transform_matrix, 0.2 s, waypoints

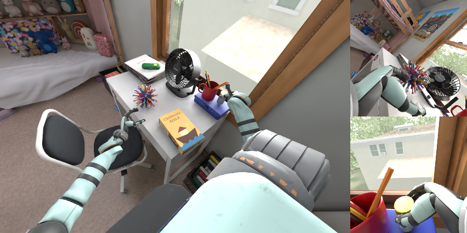R 326 -666 868, 74 -19 -65, -25 -97 0, 41, tips 13 12 105, 18 66 106, 3 65 106. L 508 -210 832, -11 -99 6, -99 11 5, 70, tips 13 2 104, 18 -81 105, 3 -81 105. Camera 131 -55 1337, 41 -46 -79, -65 -75 10
right matrix: 0.630 -0.245 0.736 0.326 -0.160 -0.969 -0.186 -0.666 0.760 -0.001 -0.651 0.868; gripper: 0.041; thumb: 0.013 0.012 0.105; index: 0.018 0.066 0.106; middle: 0.003 0.065 0.106
left matrix: 0.052 -0.993 -0.107 0.508 0.052 0.109 -0.993 -0.210 0.997 0.046 0.057 0.832; gripper: 0.070; thumb: 0.013 0.002 0.104; index: 0.018 -0.081 0.105; middle: 0.003 -0.081 0.105

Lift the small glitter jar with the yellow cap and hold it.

right matrix: 0.630 -0.245 0.737 0.326 -0.161 -0.969 -0.185 -0.666 0.760 -0.001 -0.650 0.868; gripper: 0.025; thumb: 0.013 0.021 0.104; index: 0.018 0.060 0.105; middle: 0.003 0.063 0.105
